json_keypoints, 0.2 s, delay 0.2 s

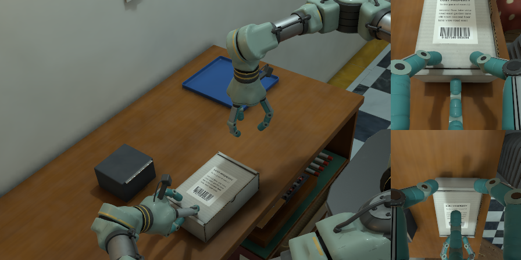R 524 -98 168, 3 0 -100, -85 53 -3, 56, tips 0 -36 147, 32 18 147, -31 18 147. L 531 155 75, 0 -81 -59, -89 -27 38, 45, tips 0 30 147, 26 -15 147, -26 -15 146. Base. Camera -29 674 963, 53 -55 -65, -77 -63 -9
{"right": {"points": [520.5, -97.9, 287.7, 555.9, -118.3, 168.7, 491.9, -78.0, 166.8], "thumb": [0.0, -35.7, 146.9], "index": [31.6, 18.1, 147.0], "middle": [-30.6, 17.6, 146.8]}, "left": {"points": [531.4, 251.9, 144.9, 502.4, 145.9, 86.8, 559.7, 163.3, 62.5], "thumb": [0.0, 30.3, 146.7], "index": [26.1, -15.5, 146.5], "middle": [-26.1, -15.4, 146.2]}, "base": [0.0, 0.0, 0.000]}

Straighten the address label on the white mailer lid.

{"right": {"points": [520.6, -97.8, 287.4, 556.1, -118.3, 168.4, 491.9, -77.8, 166.5], "thumb": [0.0, -35.7, 147.0], "index": [32.0, 18.3, 147.1], "middle": [-30.9, 18.0, 146.8]}, "left": {"points": [530.8, 235.1, 146.7, 501.8, 129.1, 88.6, 559.2, 146.6, 64.2], "thumb": [0.0, 30.6, 145.9], "index": [26.2, -15.6, 146.5], "middle": [-27.0, -15.4, 147.2]}}
